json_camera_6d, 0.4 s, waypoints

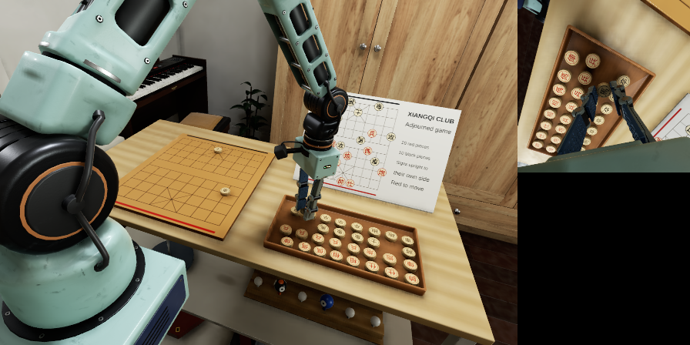R 118 89 730, -5 83 56, -40 -53 75, 28. Base. Camera 1306, 6 -83 -55
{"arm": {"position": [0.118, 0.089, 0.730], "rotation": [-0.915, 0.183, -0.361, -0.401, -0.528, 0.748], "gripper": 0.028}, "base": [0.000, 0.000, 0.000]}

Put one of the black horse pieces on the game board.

{"arm": {"position": [-0.007, 0.009, 0.800], "rotation": [-0.933, 0.155, -0.325, -0.356, -0.532, 0.768], "gripper": 0.000}, "base": [0.000, 0.000, 0.000]}
